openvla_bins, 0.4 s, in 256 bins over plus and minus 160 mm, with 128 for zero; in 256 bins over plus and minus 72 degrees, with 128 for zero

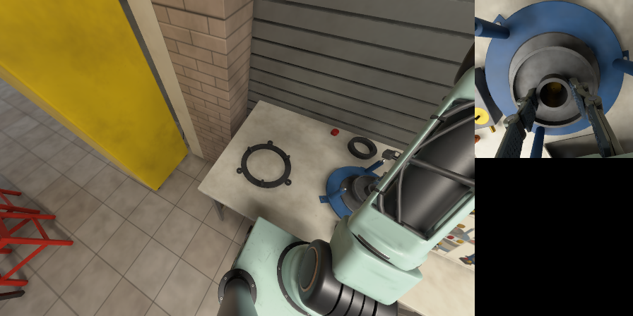R 531 123 631, -1 52 85, 48 -75 46, 53. Base. Camera 710, 0 -52 -86

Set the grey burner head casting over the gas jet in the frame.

128 133 136 128 128 128 81 128 128 128
